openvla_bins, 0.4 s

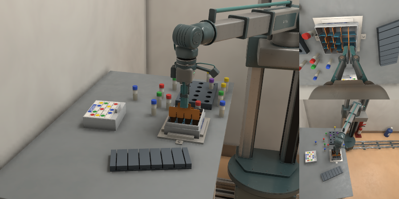R 117 12 1218, 0 91 41, -27 40 -88, 1. Base. Camera 635, 0 -91 -41

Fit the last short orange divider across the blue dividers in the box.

128 155 140 128 128 128 0 128 128 128
